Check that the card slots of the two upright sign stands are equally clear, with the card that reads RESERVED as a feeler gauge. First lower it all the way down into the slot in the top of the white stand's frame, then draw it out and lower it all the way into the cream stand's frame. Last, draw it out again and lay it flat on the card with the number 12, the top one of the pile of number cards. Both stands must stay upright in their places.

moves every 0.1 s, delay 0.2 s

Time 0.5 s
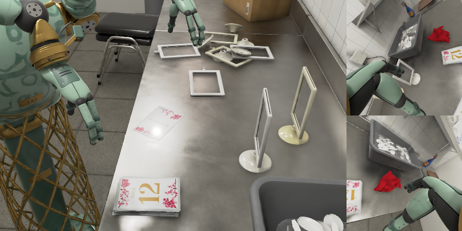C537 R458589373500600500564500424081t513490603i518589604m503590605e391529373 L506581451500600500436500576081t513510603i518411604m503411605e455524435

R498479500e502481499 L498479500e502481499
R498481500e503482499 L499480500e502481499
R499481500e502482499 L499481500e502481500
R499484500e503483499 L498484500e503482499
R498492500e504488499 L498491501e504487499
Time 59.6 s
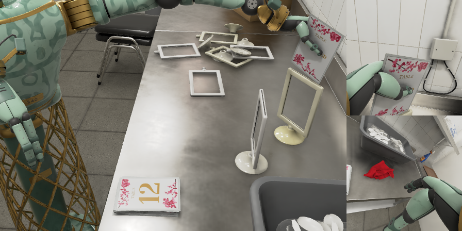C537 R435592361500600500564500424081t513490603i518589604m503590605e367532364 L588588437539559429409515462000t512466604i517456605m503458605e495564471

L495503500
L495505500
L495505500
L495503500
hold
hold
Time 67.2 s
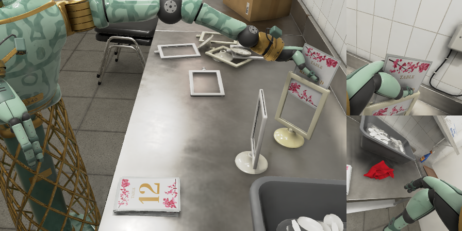C537 R435592361500600500564500424081t513490603i518589604m503590605e367532364 L591606436549548427417501445000t512468605i518456605m503457606e496572464

Lt500504500i500495500m500495500
Lt500509499i500490500m500489499
Lm500490499
Lt500505500
hold
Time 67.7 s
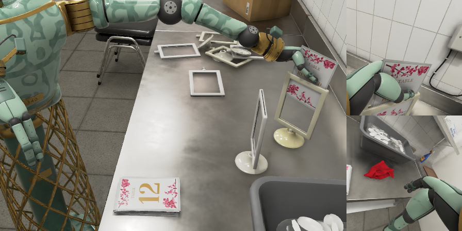C537 R435592361500600500564500424081t513490603i518589604m503590605e367532364 L591606436549548427417501445014t512474604i518447605m503448605e496572464

hold
L496499500
hold
hold
L495499500
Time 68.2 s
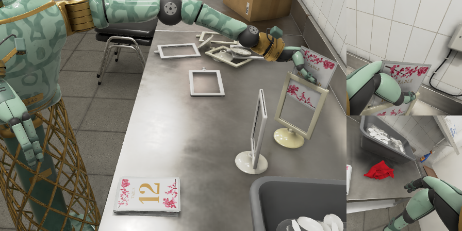C537 R435592361500600500564500424081t513490603i518589604m503590605e367532364 L591606436549548427417501445022t512478605i518443605m503443605e496573464

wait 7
R498502500 L495501501
R498509500e504509500 L495508501e500510497
R498517500e504518500 L495516501e500518497
R499520500e503522500 L495519500e500522498
R499517500e503519500 L495517500e500520498
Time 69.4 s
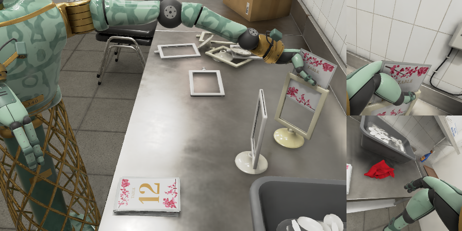C537 R435596361500600500564500424081t513490603i518589604m503590605e367536364 L591610436549548427417501444022t512478605i518443605m503443605e496577463

R498511501e503513500 L495511500e500514498
Le500506498
hold
hold
hold
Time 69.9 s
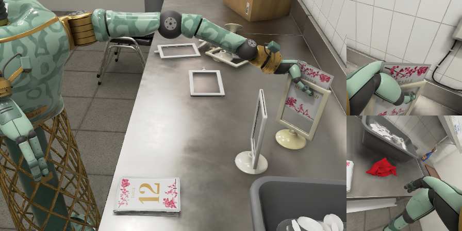C537 R435601361500600500564500424081t513490603i518589604m503590605e367541364 L591615436549549427417501445022t512478605i518443605m503443605e496582463

hold
L494499502t500501500i500499500m500499500
L493499504
L491499507
L489498507
L489498507
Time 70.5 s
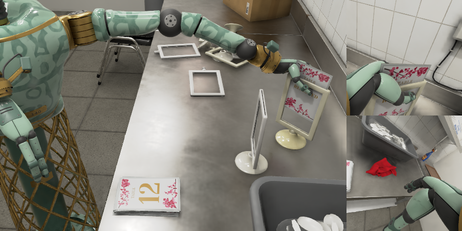C537 R435601361500600500564500424081t513490603i518589604m503590605e367541364 L590615437549549427417501445024t512478605i518443605m503443605e496580467

L489498507
L490499507
L490499507
L489498509
L488498510
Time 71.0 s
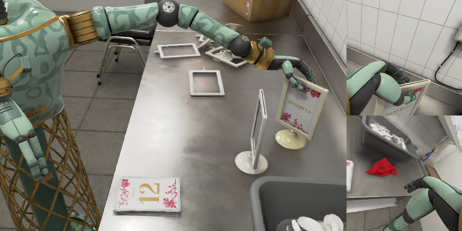C537 R435601361500600500564500424081t513490603i518589604m503590605e367541364 L586614441549548427417501444024t512479605i518443605m503442605e494578477

L487499511
L487499512
L489499510
L491498506
L494498503
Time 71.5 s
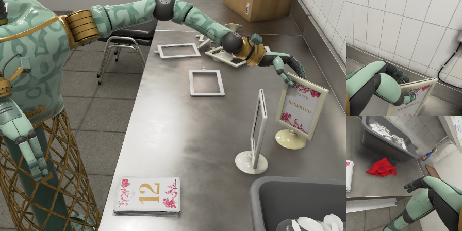C537 R435601361500600500564500424081t513490603i518589604m503590605e367541364 L581614447549548427417501444024t512479605i518443605m503442605e491578486

hold
hold
hold
L497499501
hold
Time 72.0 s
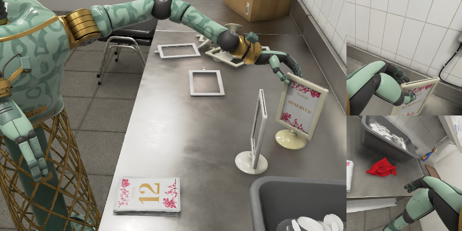C537 R435602361500600500564500424081t513490603i518589604m503590605e367541364 L580614447549549427417501445024t512479605i518443605m503442605e490578488

L497501500500499500500
L496506499500497500500
L496514498499495499500
L496523498498492499500
L497529497497491498500
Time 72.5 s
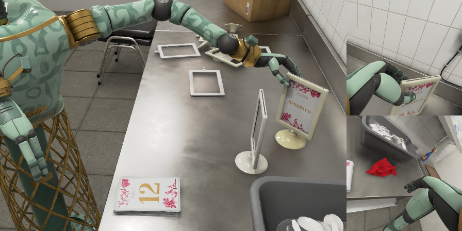C537 R435601361500600500564500424081t513490603i518589604m503590605e367541364 L580618447552548429419501441024t512479605i518442605m503442605e491581487

L499532495497493497500
L501534494497496497500
L502533494496499497500
L502529494497501498500
L502522494498501498500
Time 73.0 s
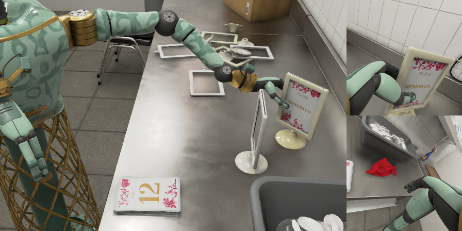C537 R435601361500600500564500424081t513490603i518589604m503590605e367541364 L582635444561541432426501433024t512479605i518442605m503442605e494590477

L502515495
R498500500 L501509497499500500500
L499504498
hold
hold
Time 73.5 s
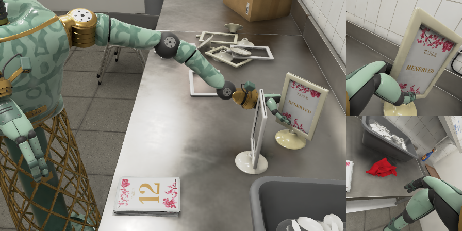C537 R435601361500600500564500424081t513490603i518589604m503590605e367541364 L584643442561538430425500434024t512479605i518442605m503442605e494599468

hold
Lt500494500i500504500m500504500
hold
Lt500494500i500504500m500504500
Lt500495500i500505500m500505500
Lt500495500
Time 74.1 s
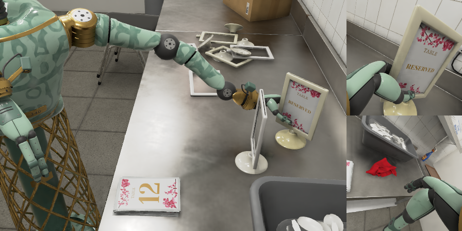C537 R435601361500600500564500424081t513490603i518589604m503590605e367541364 L584643442561538431425500434015t512473605i518446605m503446605e494599468

Lt500495500i500505500m500505500
Lt500495500i500505500m500505500
Lt500494500i500505500m500505500
Li500505500m500505500
Lt500498499i500504500m500503500
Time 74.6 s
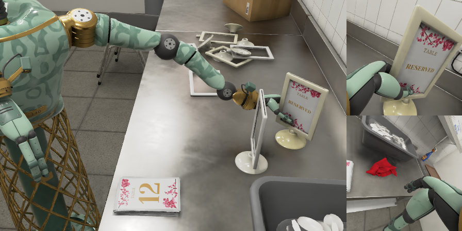C537 R435601361500600500564500424081t513490603i518589604m503590605e367541364 L584643442561538431425500434000t512466605i518453605m503453605e494599468

Lt501496498i500502499m500500499
Li500501499
hold
Lt500497499
hold
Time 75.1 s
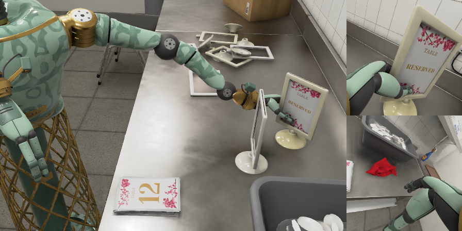C537 R435601361500600500564500424081t513490603i518589604m503590605e367541364 L584643442561538431425500434000t513465604i518454606m503454605e494599468

hold
hold
hold
L498498500
L498497500
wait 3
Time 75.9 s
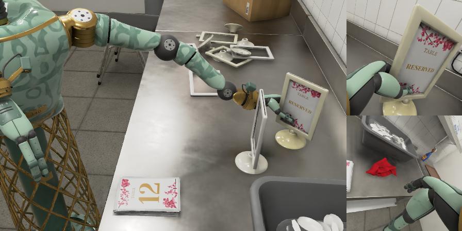C537 R435601361500600500564500424081t513490603i518589604m503590605e367541364 L584643441561538431425500434000t513465604i518454606m503454605e494600467

L497498502
L496498504
L495498506
L495497508500501500500
L495497509
L495497510
